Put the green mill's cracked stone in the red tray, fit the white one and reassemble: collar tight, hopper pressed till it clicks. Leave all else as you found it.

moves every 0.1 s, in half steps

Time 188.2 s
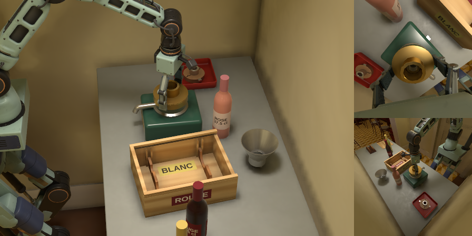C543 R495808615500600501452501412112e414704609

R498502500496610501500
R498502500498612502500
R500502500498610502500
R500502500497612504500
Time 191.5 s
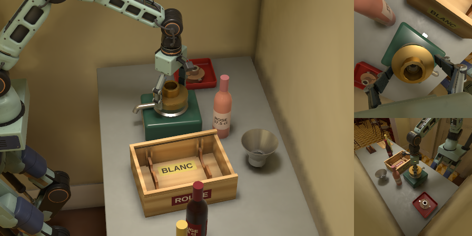C543 R495809615499600500455499411127e415704610

R500498500502386500500e499498482
R500500500502386500500
R500502502502386500500
R500500498500386500500
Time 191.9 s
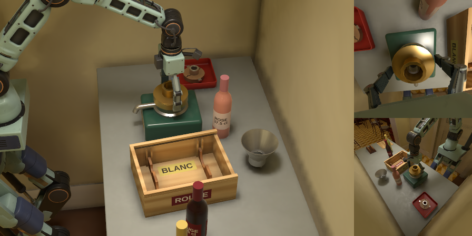C543 R495809615499600500540500408127e415704605

R500500500500386500500
R500500500502386500500
R500500500502384500500
R500500500502386500500
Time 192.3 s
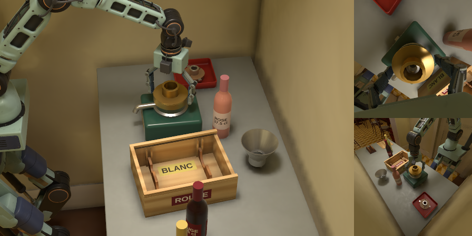C543 R495809615500600500596500472127e416704599

R500500500502386500500
R500500500502386500500
R500500500500388500500
R500500500500386500500
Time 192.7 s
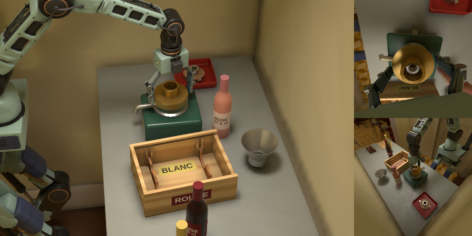C543 R495809615500600499583501556127e417705593

R500500500502388500500
R500500500502386500500
R500500500502406500500
R500500502500448500500
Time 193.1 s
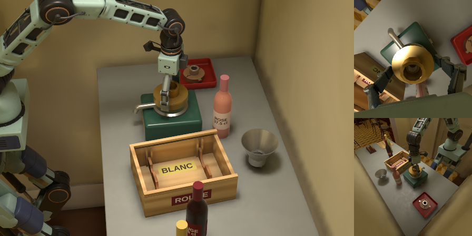C543 R495809615500600500517500599127e419706587

R500500500500484500500
hold
hold
R500500500500502500460
